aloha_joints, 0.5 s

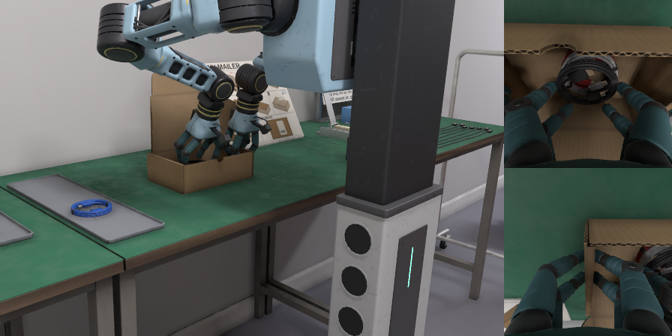R joints 91 31 -125 110 63 -56 1, 427 -111 47, 20 0 -98, 1 100 0, 3, tips 19 -8 130, 19 11 130, -19 10 131, -19 -9 130. L joints 78 19 -111 102 49 -69 6, 453 21 56, 37 -1 -93, 1 100 0, 80, tips 18 46 131, 19 -50 131, -19 -30 131, -19 30 131. Torso joints 759. Base. Camera -609 901 426, 67 -69 -27, -71 -70 3
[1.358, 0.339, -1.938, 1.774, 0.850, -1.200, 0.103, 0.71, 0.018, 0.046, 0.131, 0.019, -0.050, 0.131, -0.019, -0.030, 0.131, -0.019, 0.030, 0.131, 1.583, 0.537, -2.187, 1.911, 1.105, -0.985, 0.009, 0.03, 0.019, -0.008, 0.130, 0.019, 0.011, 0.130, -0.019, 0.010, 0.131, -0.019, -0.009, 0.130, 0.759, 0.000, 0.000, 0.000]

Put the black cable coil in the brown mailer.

[1.352, 0.343, -1.942, 1.773, 0.839, -1.190, 0.104, 0.95, 0.018, 0.061, 0.131, 0.019, -0.065, 0.130, -0.019, -0.053, 0.131, -0.019, 0.053, 0.131, 1.584, 0.536, -2.187, 1.911, 1.106, -0.985, 0.008, 0.00, 0.019, 0.010, 0.121, 0.019, -0.020, 0.111, -0.019, -0.024, 0.108, -0.019, 0.023, 0.107, 0.759, 0.000, 0.000, 0.000]
